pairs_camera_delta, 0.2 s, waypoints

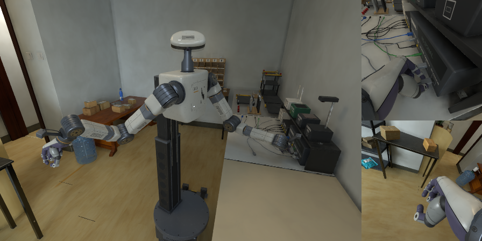R -559 196 774, -15 98 9, -88 -18 44, 11, tips 17 28 106, 17 66 108, 7 43 74, -10 40 66, -21 39 59. L 743 233 1188, 59 79 14, -29 37 -88, 3, tips 16 -34 124, 17 -59 125, 7 -45 62, -10 -43 56, -22 -42 51. Base. Camera 719, -1 -92 -39

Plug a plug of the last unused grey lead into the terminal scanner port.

R: position x=+1 y=+0 z=+0 rotation rx=+0.1 ry=+0.1 rz=+0.2 grip=+1 thumb thumb_x=+0 thumb_y=+0 thumb_z=+0 index index_x=+0 index_y=+0 index_z=+0 middle middle_x=+0 middle_y=+0 middle_z=+0 ring ring_x=+0 ring_y=+0 ring_z=+0 little little_x=+0 little_y=+0 little_z=+0 | L: position x=+5 y=+1 z=-3 rotation rx=+0.0 ry=-1.4 rz=-0.6 grip=-3 thumb thumb_x=+6 thumb_y=-30 thumb_z=-13 index index_x=+4 index_y=+27 index_z=-13 middle middle_x=+0 middle_y=+0 middle_z=+0 ring ring_x=+0 ring_y=+1 ring_z=+1 little little_x=+0 little_y=+0 little_z=+0 | base forward=+0 left=+0 turn_left=+0.0
